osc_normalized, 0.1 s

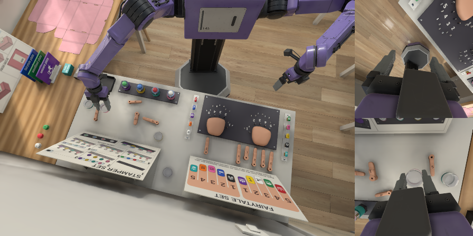R 506 -565 74, 38 -1 -93, 0 -100 1, 43. L 400 308 165, 0 0 -100, 41 -91 0, 94. Base. Camera 826 -157 984, -29 -3 -96, -3 100 -3

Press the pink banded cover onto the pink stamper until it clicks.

[-0.039, 0.149, 0.019, -0.001, -0.001, 0.101, 0.30, 0.000, 0.000, 0.000, 0.000, 0.000, 0.000, -1.00, 0.000, 0.000, 0.000]
